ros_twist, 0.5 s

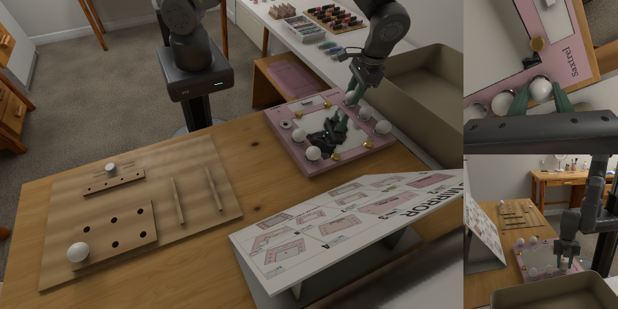R 451 440 65, 0 0 -100, -95 32 0, 38. Base. Camera 858 -136 553, -56 19 -81, 36 93 -3

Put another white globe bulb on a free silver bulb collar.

twist: {linear: {x: 0.001, y: 0.000, z: -0.001}, angular: {x: 0.00, y: 0.00, z: -2.09}}
gripper: {position: 0.033}
cmd_vel: {linear: {x: 0.000, y: 0.000}, angular: {z: 0.000}}
